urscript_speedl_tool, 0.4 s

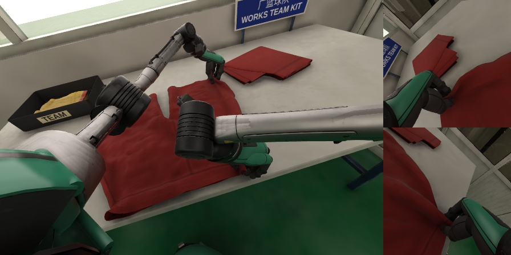R 68 345 188, -3 100 1, 93 2 37, 1, tips 15 35 124, 23 51 126, 4 51 125, -13 47 122, -28 49 109. L 53 345 594, -1 100 -2, -96 -2 -30, 3, tips 16 -32 125, 22 -50 126, 4 -51 126, -12 -48 122, -28 -49 110. Base. Head 33 33. Camera 1161, -11 72 68, 99 15 0

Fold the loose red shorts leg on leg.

speedl(in_tool([0.000, 0.000, 0.000, 0.00, 0.00, 0.00]), a=5) # right
rq_move(255) # right
set_thumb([0.002, 0.007, -0.006]) # right
set_index([-0.001, -0.007, -0.006]) # right
set_middle([0.000, -0.006, -0.003]) # right
set_ring([0.000, 0.000, 0.000]) # right
set_little([0.000, 0.000, 0.000]) # right
speedl(in_tool([0.000, 0.000, 0.000, 0.00, 0.00, 0.00]), a=5) # left
rq_move(255) # left
set_thumb([0.012, -0.089, -0.047]) # left
set_index([-0.006, 0.044, -0.023]) # left
set_middle([0.002, 0.014, -0.013]) # left
set_ring([0.000, 0.000, 0.000]) # left
set_little([0.000, 0.000, 0.000]) # left
set_base([0.000, 0.000, 0.000])
set_head([0.00, 0.00])
